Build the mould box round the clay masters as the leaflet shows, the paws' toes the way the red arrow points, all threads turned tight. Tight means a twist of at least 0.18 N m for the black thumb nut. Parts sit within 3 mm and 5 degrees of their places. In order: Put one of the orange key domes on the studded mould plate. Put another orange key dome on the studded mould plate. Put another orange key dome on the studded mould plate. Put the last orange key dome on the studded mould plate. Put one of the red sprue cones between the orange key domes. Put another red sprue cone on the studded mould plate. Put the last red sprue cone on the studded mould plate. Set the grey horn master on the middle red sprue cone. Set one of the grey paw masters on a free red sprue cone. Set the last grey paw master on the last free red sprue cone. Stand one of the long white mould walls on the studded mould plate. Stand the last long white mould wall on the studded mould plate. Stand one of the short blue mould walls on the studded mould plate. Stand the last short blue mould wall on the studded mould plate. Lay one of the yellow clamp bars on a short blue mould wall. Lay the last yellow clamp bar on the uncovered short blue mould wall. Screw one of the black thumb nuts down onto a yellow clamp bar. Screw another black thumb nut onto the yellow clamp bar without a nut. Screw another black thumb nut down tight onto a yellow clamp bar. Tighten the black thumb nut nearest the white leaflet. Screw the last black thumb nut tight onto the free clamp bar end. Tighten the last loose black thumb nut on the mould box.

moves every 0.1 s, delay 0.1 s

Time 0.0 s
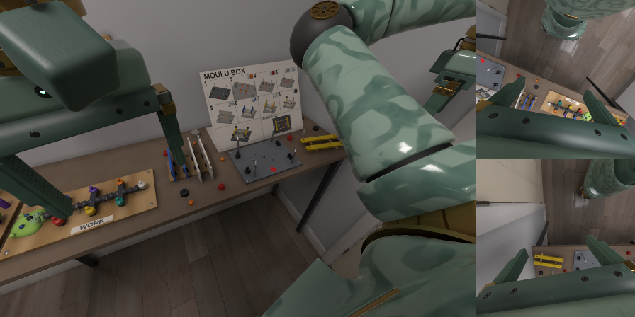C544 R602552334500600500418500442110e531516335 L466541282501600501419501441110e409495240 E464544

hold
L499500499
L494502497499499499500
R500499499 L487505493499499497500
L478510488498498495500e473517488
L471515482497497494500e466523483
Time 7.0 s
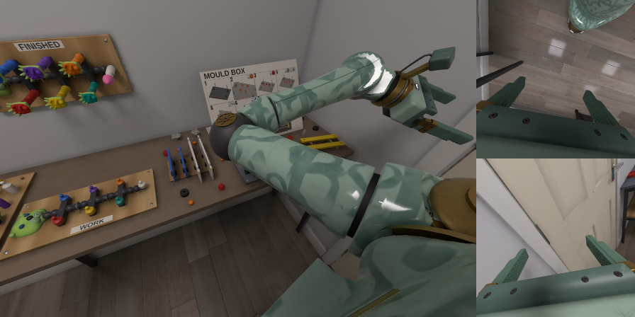C544 R612548329592527473466524409110e496553319 L388614195499600501547501412110e402525133 E464544

R507467516502491488500e501500500
R506455521503488483500e501499500
R502444524503486479500e501501501
R496434527503484475500e501503501
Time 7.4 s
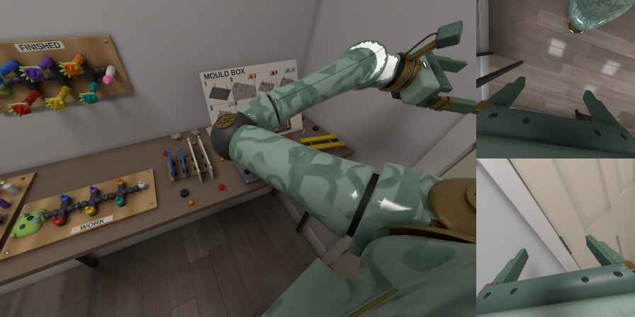C544 R614528339599503490490533406110e497553319 L388614195499600501547501412110e402525133 E464544

R488425529504483472500e502503501
R477417528504482468500e503504501
R464413526504481465500
R450412523504481463500
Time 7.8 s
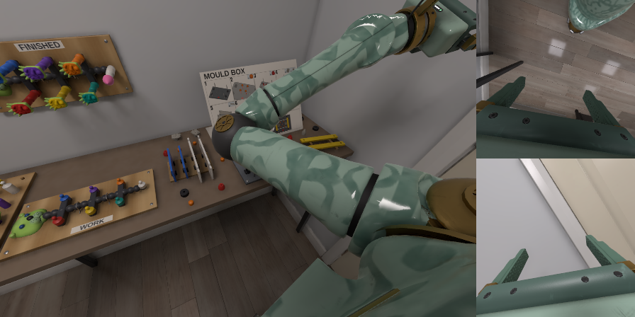C544 R605494350590459514529534411110e497554320 L388614195499600501547501412110e402525133 E464544

R437415517503482461500
R426422511503483460500
R417432505503484459500
R411444499502486460500e504506502
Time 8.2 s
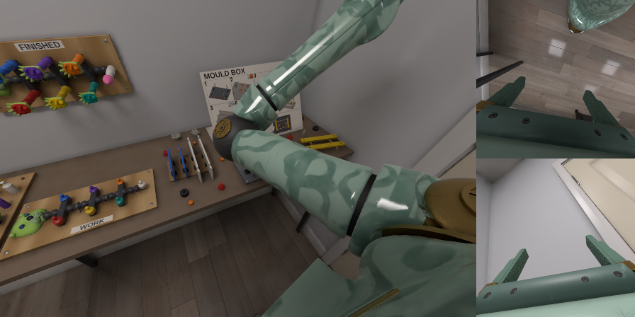C544 R579463355555421528561514422110e498554320 L388614195499600501547501412110e402525133 E464544

R410458494502488461500e502503501
R413470491502490463500e503504501
R419482489502492466500e504504502
R428491489502493470500e504504502
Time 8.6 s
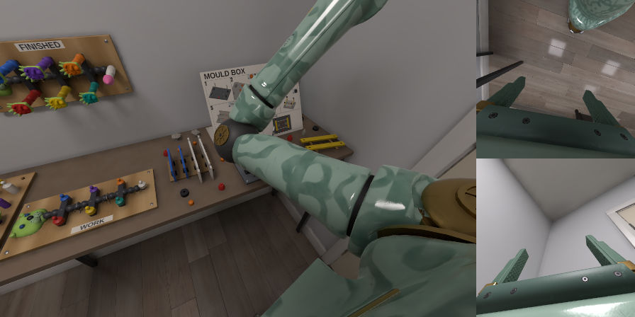C544 R537446352495405531570475433110e498556320 L388614195499600501547501412110e402525133 E464544

R439498489501495474500e504503503
R451501490501497478500e503502503
R464503493501498484500e503502502
R477503495501498489500e503501502
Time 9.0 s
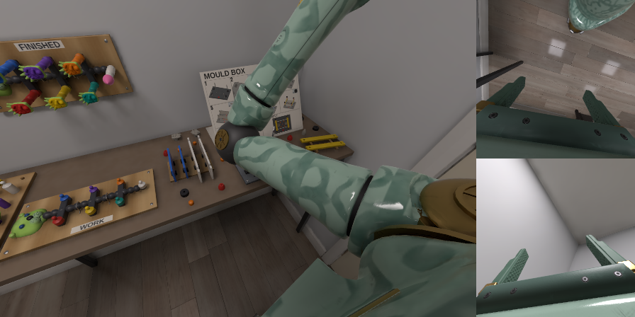C544 R516446349466410529563456436110e499557320 L388614195499600501547501412110e402525133 E464544

R489502497
R497501499
R500500500500500499500
hold
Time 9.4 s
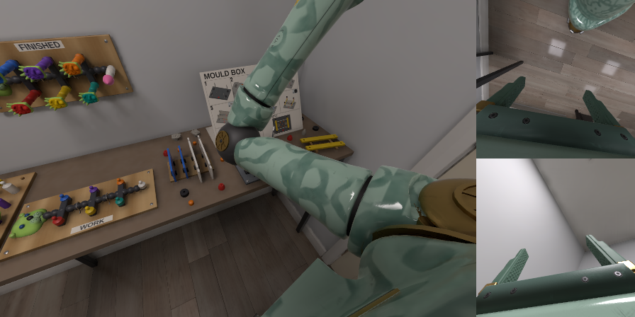C544 R512447348459413528560452437110e499557320 L388614195499600501547501412110e402525133 E464544

hold
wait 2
R500500499
R499500497501500498500
R497500495503501495500
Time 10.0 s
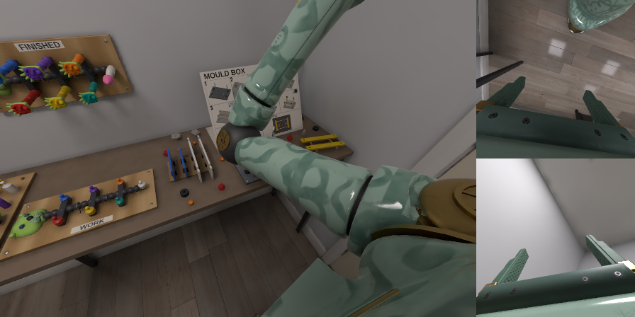C544 R512447348459413528560451436110e499557320 L388614195499600501547501412110e402525133 E464544

R495501493504501493500e514505510
R492504492505501490500e520507514
R489506490506502487500e526507516
R485510490506502484500e532507518
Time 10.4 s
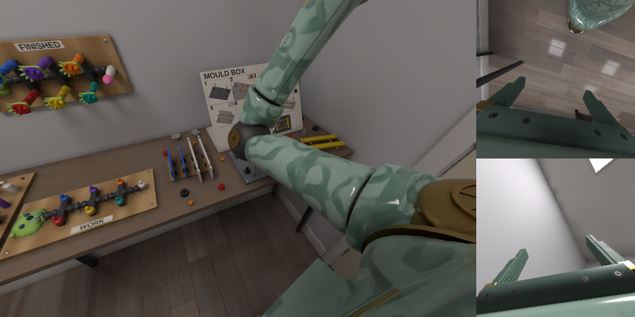C544 R508448345448418523552448432110e505559324 L388614195499600501547501412110e402525133 E464544

R482515489506502481500e537508518
R478522490507503477500e543507518
R476529493506503474500e549506517
R475537496505503471500e554505516
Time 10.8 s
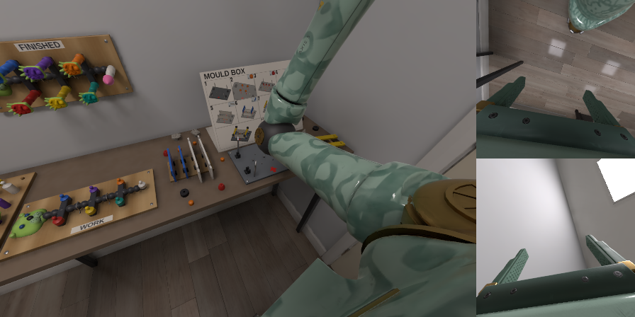C544 R498458340424438519529441424110e526563334 L388614195499600501547501412110e402525133 E464544

R475547499504503468500e559503513
R478557502502504466500e562500509
R484565506500504464500e565497504
R491573509498504462500
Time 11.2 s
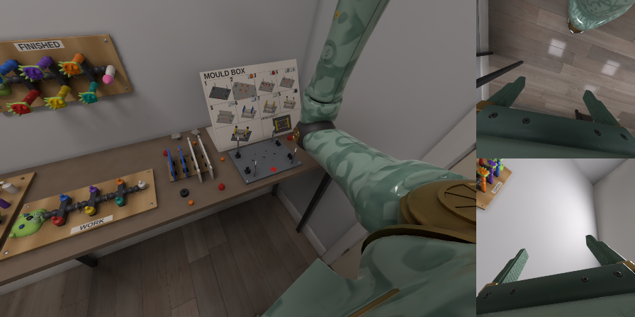C544 R489482341405481523493438422110e551564337 L388614195499600501547501412110e402525133 E464544

R501578511495505461500
R512581512493506461500
R523581511491506462500
R534578508490506463500
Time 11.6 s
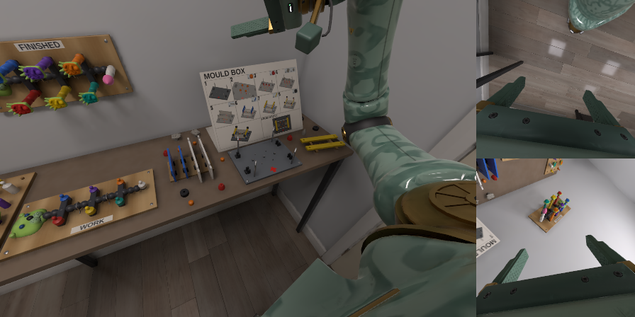C544 R493517347412538530453446430110e579558333 L388614195499600501547501412110e402525133 E464544

R543573505488507464500
R550566501487507466500
R555557497487507468500
R557549492487508471500
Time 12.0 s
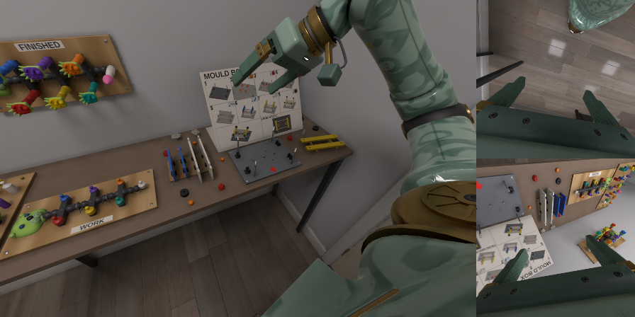C544 R511543348441576528426463443110e596549325 L388614195499600501547501412110e402525133 E464544

R557540489486508474500
R555531487487507477500
R550524486488507480500
R544518485489507482500
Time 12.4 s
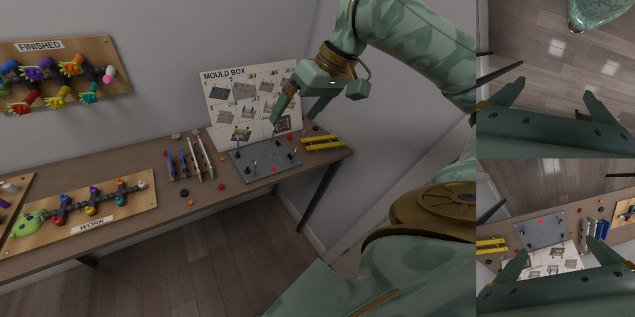C544 R535559343476596515411484458110e609536312 L388614195499600501547501412110e402525133 E464544

R537512486491505485500e508486486
R529508488492504489500
R522505490494504492500
R514503493496503495500
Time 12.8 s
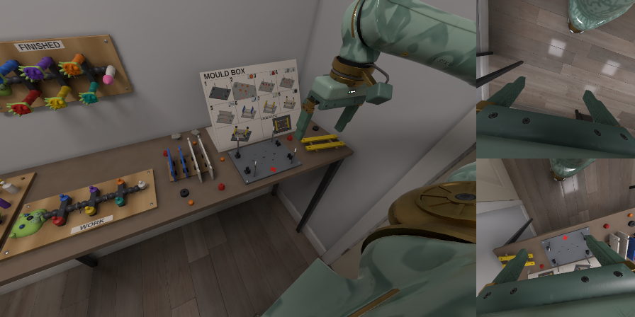C544 R550565336497600502405498468110e615527303 L388614195499600501547501412110e402525133 E464544

R507501497498501497500
hold
hold
hold
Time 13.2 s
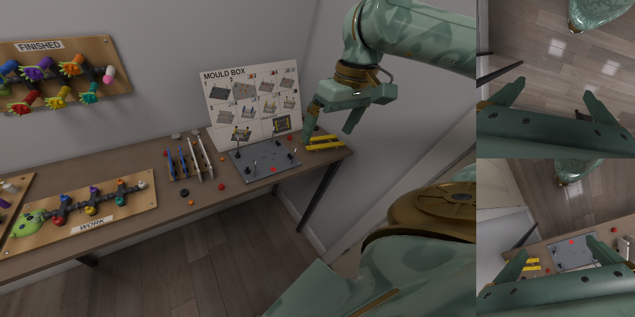C544 R552565336500600500405500469110e615526303 L388614195499600501547501412110e402525133 E464544

R500499499
R501496499e501484493 L501496500e498487504
R501489499501500501500e500459485 L501489499e495471509
R501480499e498441481 L501482499e494461511
R501474499e493434481 L500476499501500500500e496458510
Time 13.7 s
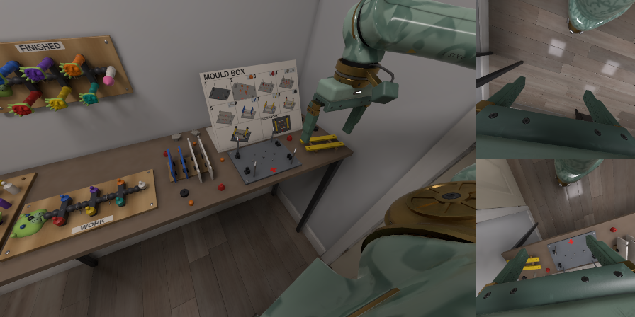C545 R552565336499600501405500469110e614513298 L387613196499600501547501412110e400517137 E464544

R500473500e490437483 L500473499e499459509
R500477501e491450488 L500477500e498467506
R500480501e492459492 L501480500e497472506
R500480500e493462493 L501481500e497473505
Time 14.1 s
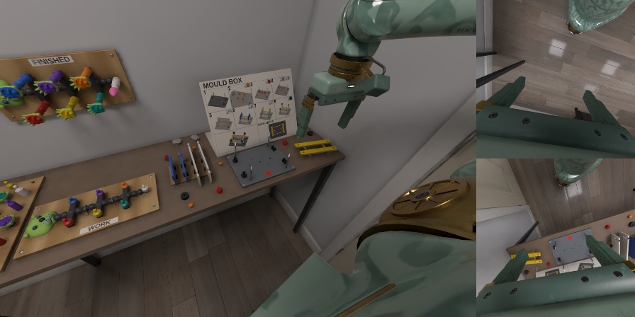C544 R550563339499600501405500469110e608503297 L385612199499600501547502412110e397513143 E464544

R500479500e491461493 L500480499e497472506
R500481500e490461494 L500481499500499499500e496472508
R499487501e490465498 L500486500e494475510
R499494501500500500500e491477499 L500494500e495482511
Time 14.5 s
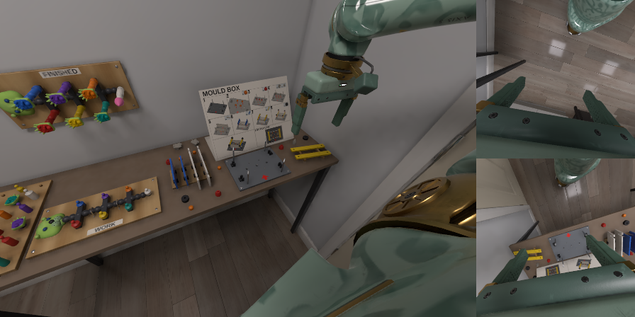C544 R547564343499600501405499469110e601492297 L382614203500600501547501412110e392509150 E464544

R500499501e495490499 Le498491508
Re498498498
hold
hold
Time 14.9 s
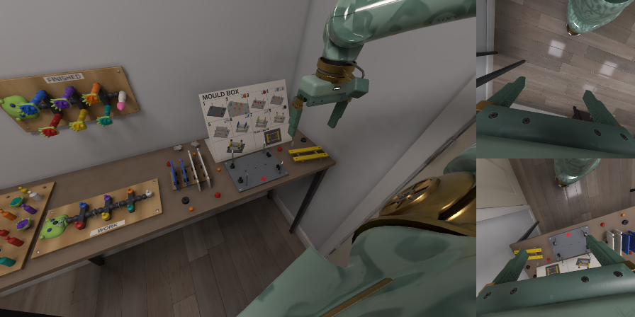C544 R546566344499600500405499468110e599492298 L382615203500600501547501412110e391509153 E464544

L500499500
B502500501
B506500503
B512501505
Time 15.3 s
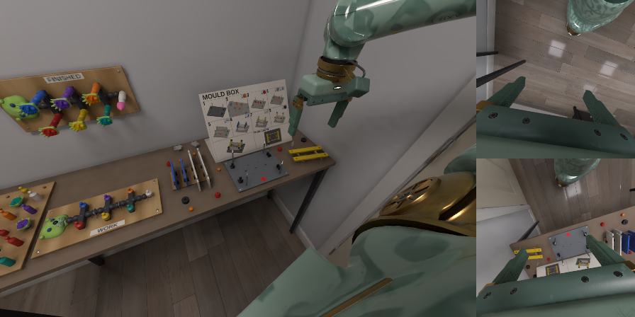C544 R546566344499600501405499469110e599491298 L382615203500600501547501412110e391509153 E464544

B517502507
B521502509
B524502511
B527502512
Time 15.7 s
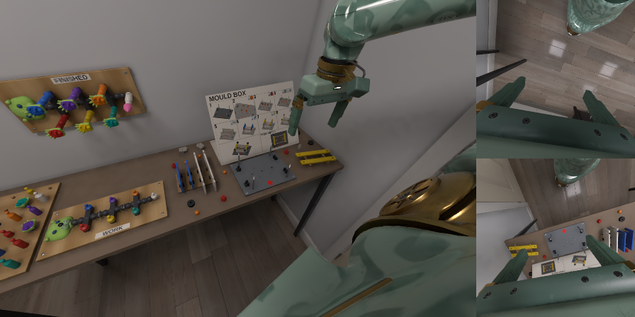C544 R546566344499600501405499469110e598492299 L382615203500600501547501412110e391509153 E464544

B529502513
B531502514
B533503515
B533503514
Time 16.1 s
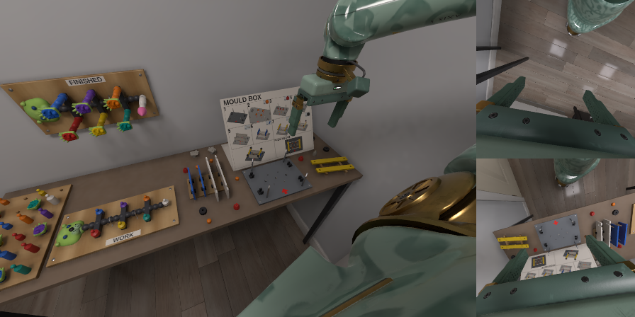C544 R546566344499600501405499469110e597491299 L382615203500600501547501412110e390509153 E464544

B532503514
B530503514
B528502513
B525502511
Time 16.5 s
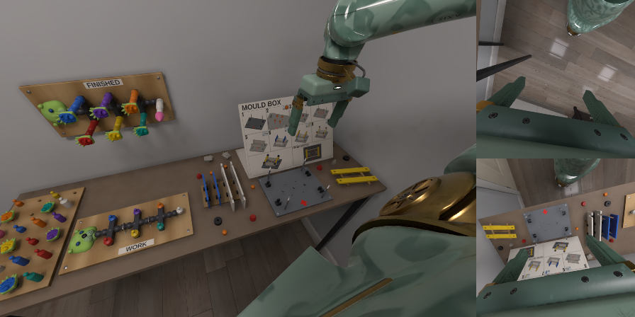C544 R546566344499600501405499469110e599491297 L382615203500600501547501412110e391509153 E464544

B522502509
B518501507
B513501506
B508501504
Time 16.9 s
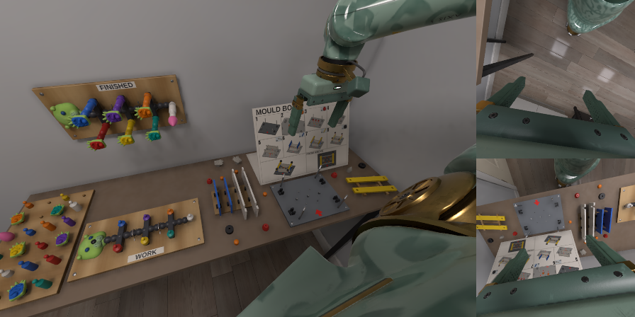C544 R546566344499600501405500469110e599491297 L382615203500600501547501412110e391509153 E464544

hold
hold
hold
hold
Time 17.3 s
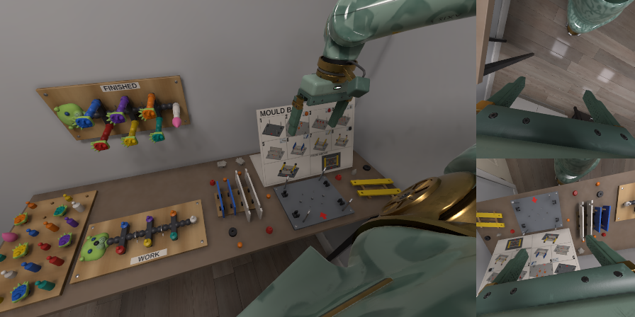C544 R546566344499600501405499469110e599491298 L382615203500600501547501412110e391509153 E464544

hold
hold
Re511517507
Re521535513
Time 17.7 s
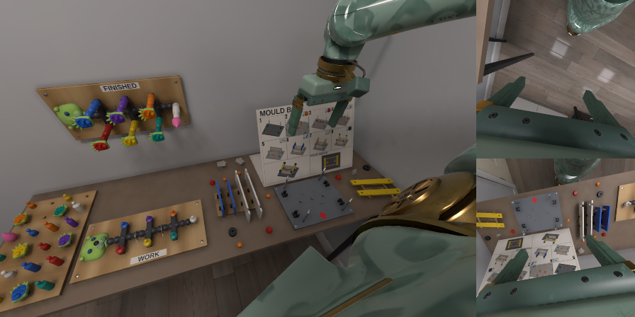C544 R546566344499600501405499469110e599491297 L382615203500600501547501412110e391509153 E464544

R501500500e521543516
Re516544517
Re512544517
Re507543517
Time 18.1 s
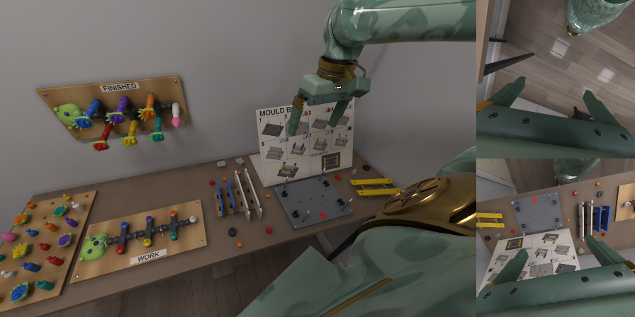C544 R546566344499600501405499468110e607508304 L382615203500600501547501412110e391509153 E464544

R500500499e503540516
Re500538515
Re497538515
Re496531512
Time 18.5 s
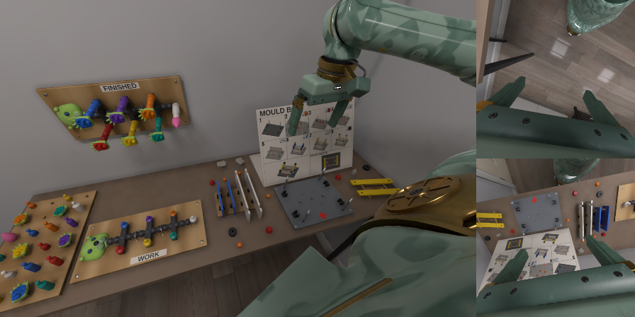C544 R546566344499600501405499469110e609531312 L382615203500600501547501412110e391509153 E464544

hold
hold
hold
R495510501499500500460
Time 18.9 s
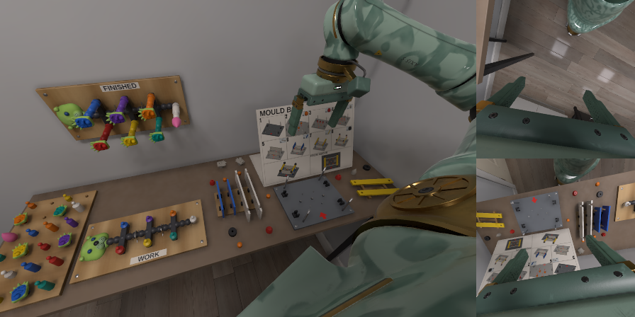C544 R546566344499600501405499468110e609534313 L382615203500600501547501412110e391509153 E464544

R489523503499501500460
R483536506500501500460e487530514
R478544507500501500466e485533514
R473546508
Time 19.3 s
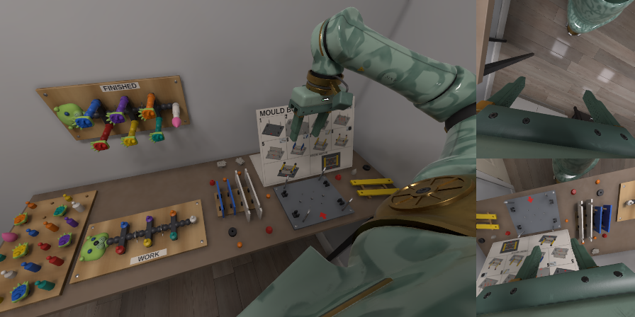C544 R542575345499600500405499469053e605543317 L382615203500600501547501412110e391509153 E464544

R469544510500501500500
R464540514
R461536516500501500500
R458532518
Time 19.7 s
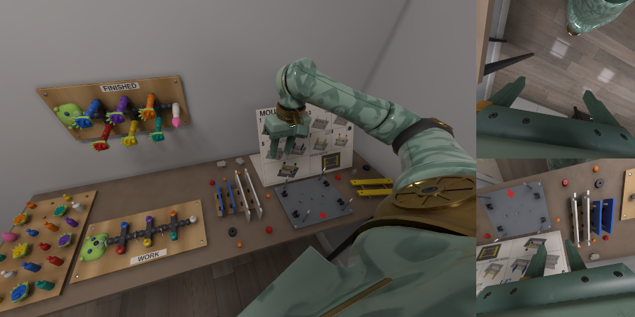C544 R529594350499600500404499471036e593561325 L382615203500600501547501412110e391509153 E464544

R456529519501501500500
R456528521501501500500
R458529522501501500500
R463534524501501500500
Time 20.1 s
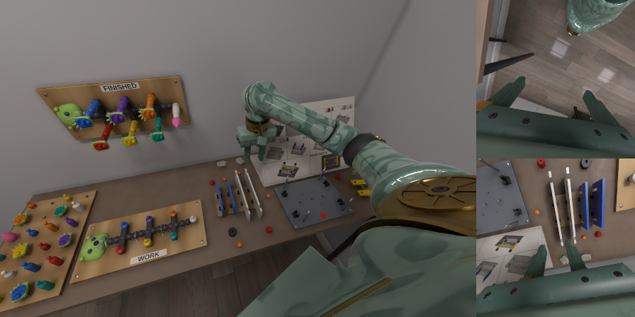C544 R510607358500600499404500472036e573574330 L382615203500600501547501412110e391509153 E464544

R471539525
R484544523e466529486
R496546521e476525484
R505541516e488517488
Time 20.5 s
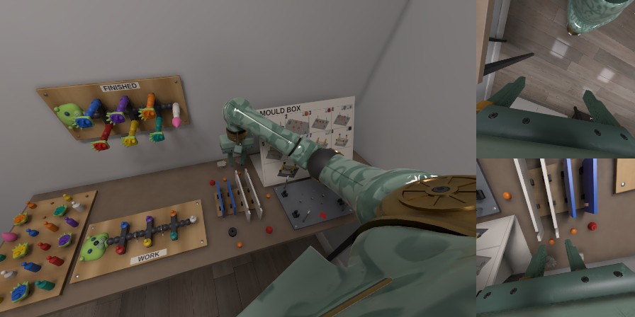C544 R498624369500600499404500473036e555586328 L382615203500600501547501412110e391509153 E464544

R509531512e497511492
R507517507e501506496
hold
hold
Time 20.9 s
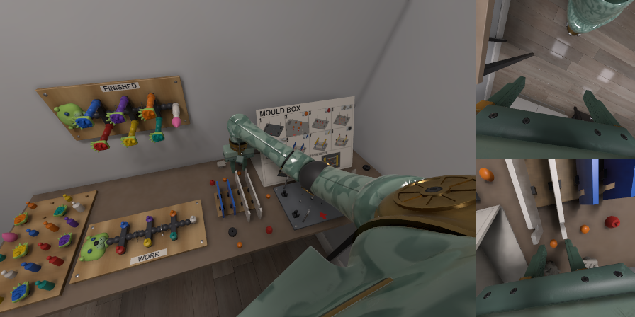C544 R500638374500600499404500473036e551591324 L382615203500600501547501412110e391509153 E464544

hold
hold
hold
R502506502
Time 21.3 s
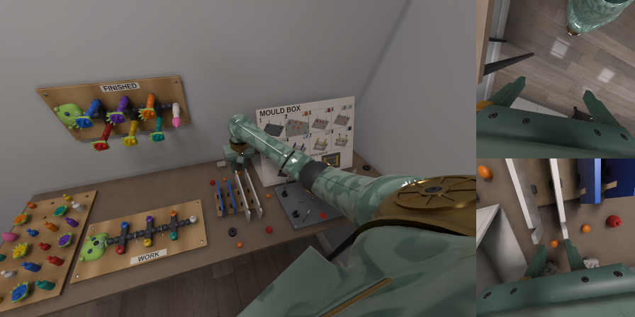C544 R500638374500600500404500473036e552591324 L382615203500600501547501412110e391509153 E464544

R503513503
R502515502
R501513501
R501508500
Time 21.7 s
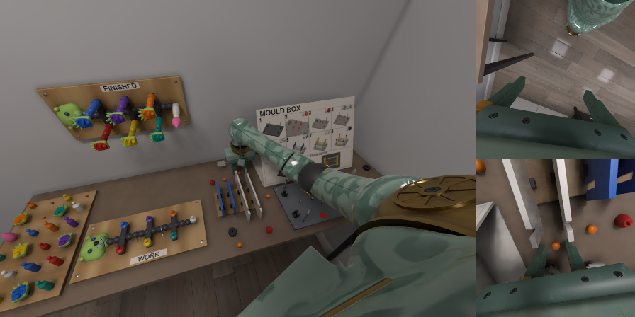C544 R501644375500600499404500473036e551592323 L382615203500600501547501412110e391509153 E464544

hold
hold
R500499500501500500474
hold
hold
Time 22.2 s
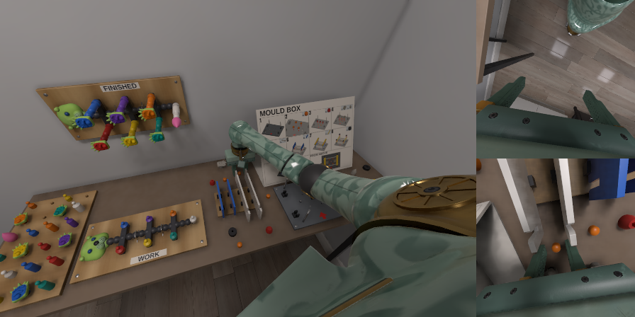C544 R501644375500600500404500473032e551593323 L382615203500600501547501412110e391509153 E464544

hold
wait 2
R500487499
R499472498
R497460494499500500500
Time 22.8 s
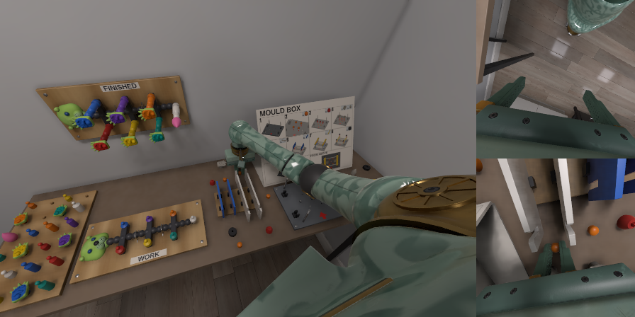C544 R501642375500600500404500473015e552592323 L382615203500600501547501412110e391509153 E464544

R495455487
R492460479
R494469473
R507481469
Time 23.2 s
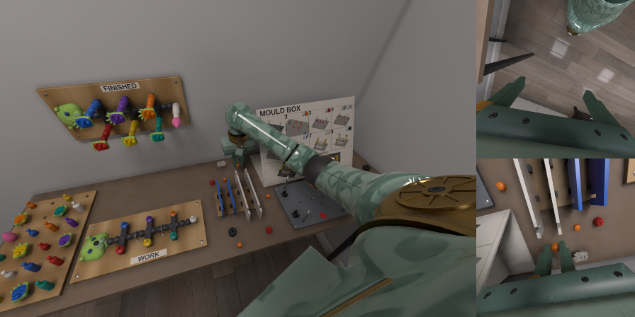C544 R498625370500600501404500473015e555587327 L382615203500600501547501412110e391509153 E464544

R523491467
R537499468e546496490
R544503471e549497484
R547506474e550495480
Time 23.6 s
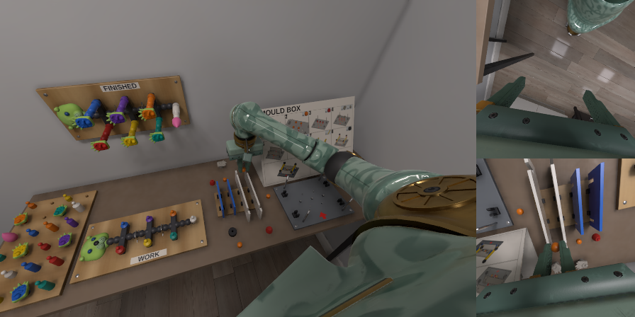C544 R506620357500600501404500473015e569585326 L382615203500600501547501412110e391509153 E464544

R548508477e550492477
R550510480e549489474
R551511482e547487470
R551513487e542488466
